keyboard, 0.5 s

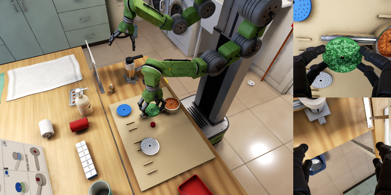R -161 658 1017, -32 95 -7, -94 -32 -7, 126, tips 18 -74 147, 18 74 147, -18 74 147, -18 -74 147. L 14 738 573, -2 100 -2, 91 2 42, 61, tips 18 39 146, 18 -38 146, -18 -37 146, -18 38 146. Camera 825, -1 75 66, 100 2 0

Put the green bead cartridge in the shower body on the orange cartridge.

L> d86 f5 w58 x15
